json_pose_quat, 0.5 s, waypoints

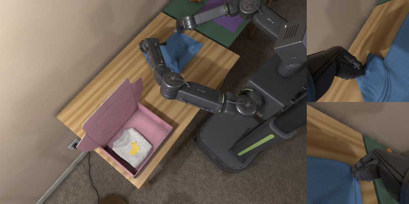R 668 -60 24, 0 0 -100, 90 -44 0, 0, tips 12 35 105, 19 45 106, 2 43 107, -10 38 102, -23 40 92. L 697 179 34, 0 0 -100, -95 33 0, 0, tips 13 -33 106, 19 -44 106, 3 -44 106, -10 -38 102, -23 -40 92. Base. Camera 65 682 1116, 31 -25 -92, -69 -72 -4
{"right": {"position": [0.668, -0.060, 0.024], "rotation": [0.001, 0.848, 0.530, 0.000], "gripper": 0.000, "thumb": [0.012, 0.035, 0.105], "index": [0.019, 0.045, 0.106], "middle": [0.002, 0.043, 0.107], "ring": [-0.010, 0.038, 0.102], "little": [-0.023, 0.040, 0.092]}, "left": {"position": [0.697, 0.179, 0.034], "rotation": [0.001, -0.580, 0.814, -0.001], "gripper": 0.000, "thumb": [0.013, -0.033, 0.106], "index": [0.019, -0.044, 0.106], "middle": [0.003, -0.044, 0.106], "ring": [-0.010, -0.038, 0.102], "little": [-0.023, -0.040, 0.092]}, "base": [0.000, 0.000, 0.000]}

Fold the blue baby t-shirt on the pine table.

{"right": {"position": [0.663, -0.061, 0.030], "rotation": [0.001, 0.824, 0.567, -0.002], "thumb": [0.013, 0.050, 0.100], "index": [0.017, 0.035, 0.102], "middle": [0.003, 0.037, 0.104], "little": [-0.023, 0.041, 0.092]}, "left": {"position": [0.684, 0.177, 0.052], "rotation": [-0.001, -0.610, 0.793, -0.001], "thumb": [0.014, -0.050, 0.100], "index": [0.017, -0.034, 0.103], "middle": [0.003, -0.040, 0.104], "little": [-0.023, -0.041, 0.092]}}
